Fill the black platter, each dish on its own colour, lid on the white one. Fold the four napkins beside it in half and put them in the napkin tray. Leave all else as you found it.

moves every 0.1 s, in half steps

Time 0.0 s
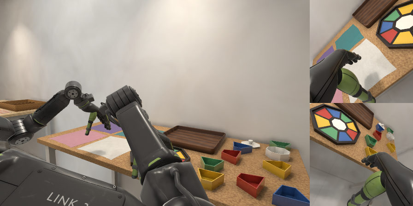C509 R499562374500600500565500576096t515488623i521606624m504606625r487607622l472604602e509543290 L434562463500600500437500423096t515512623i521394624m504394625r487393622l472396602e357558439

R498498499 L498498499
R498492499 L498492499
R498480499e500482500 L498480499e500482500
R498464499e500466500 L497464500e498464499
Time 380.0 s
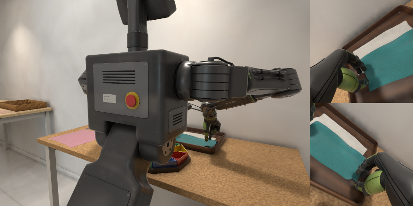C509 R572579482495600503553500585014t515532624i524561625m506561626r490540566l479539560e608503405 L532578521507600498447502415017t515469625i523438625m506437626r490460566l479461560e441549492

R505470520t500481500i500519500m500519500e495478510 L501480513t500517500i500482500m500482500e500496504
R510458539e490470518 L501468525e511478517
R514454553502500499500i500509500 L504462533501500502500
R518464564 L504464540
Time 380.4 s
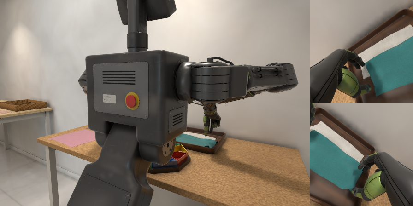C509 R574571490495600503552500585050t515514625i524579625m506579626r490540566l479539560e606498409 L532572526506600498447502415050t515485625i523421625m506420626r490460566l479461560e442545495

R522480569 L504472545
R522490573501500497500 L506482548
R521494572 L508488547503498501500
R516494556 L507492538
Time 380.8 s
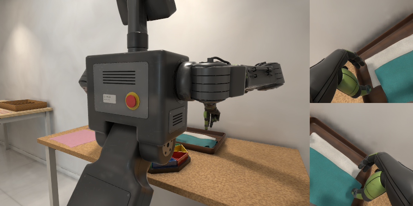C509 R579569506496600503552499585052t515513624i524580626m506580626r490540566l479539560e601498417 L533568536506600498448502415052t515486625i523420625m506420626r490460566l479461560e446541497

R511496533 L503494524
R504498514 L501496509
R501498502
hold
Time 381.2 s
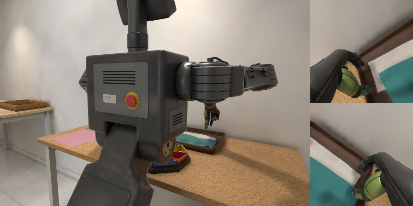C509 R581569511496600504552499585052t515513624i524580626m506580626r490540566l479539560e599499420 L534568540506600499448502415052t515486625i523420625m506420626r490460566l479461560e447540498

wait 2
R499498498
B500501500
B498506500
B496512500
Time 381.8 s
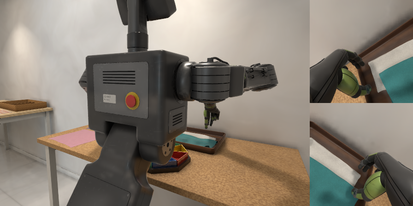C509 R580569511496600504552499585052t515513624i524580626m506580626r490540566l479539560e598499420 L534568540506600499448502415052t515486625i523420625m506420626r490460566l479461560e446540498

B495519500
B493525500
B491532500
B489537501
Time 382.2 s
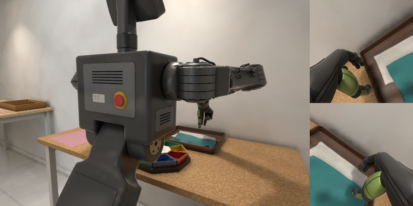C509 R570569514496600504552499585052t515513624i524580626m506580626r490540566l479539560e588499423 L523568543506600499448502415052t515486625i523420625m506420626r490460566l479461560e436540501

B488542501
B487547501
B486552500
B485556500
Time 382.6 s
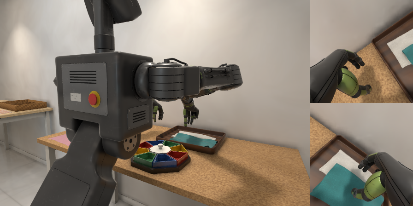C509 R550568520496600504552499585052t515513624i524580626m506580626r490540566l479539560e568499429 L503568549506600499448502415052t515486625i523420625m506420626r490460566l479461560e416540507

B483559500
B482562501
B482564501
B482566501
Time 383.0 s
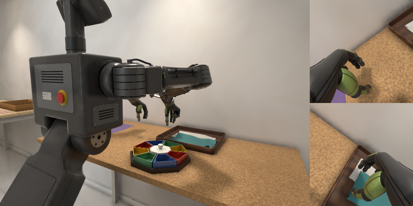C509 R523568528496600504552499585052t515513624i524580626m506580626r490540566l479539560e541499437 L476568557506600499448502415052t515486625i523420625m506420626r490460566l479461560e389540514

B481567501
B481568501
B481567500
B481567500
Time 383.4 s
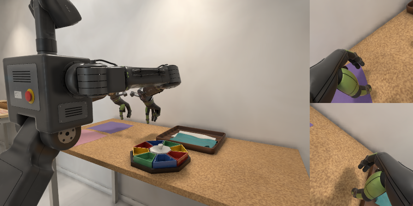C509 R493568537496600504552499585052t515513624i524580626m506580626r490540566l479539560e512499446 L447568565506600499448502414052t515486625i523420625m506420626r490460566l479461560e360540523

B481566501
B482564501
B483561501
B484558500
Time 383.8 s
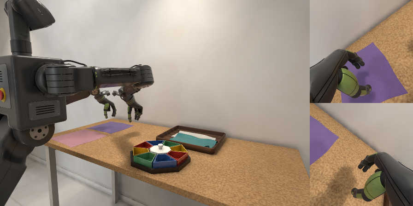C509 R465568545497600504552498586052t515513624i524580626m506580626r490540566l479539560e484499454 L418568573506600499448502414052t515486625i523420625m506420626r490460566l479461560e332540530

B485554500
B486550500
B487545501
B488540501
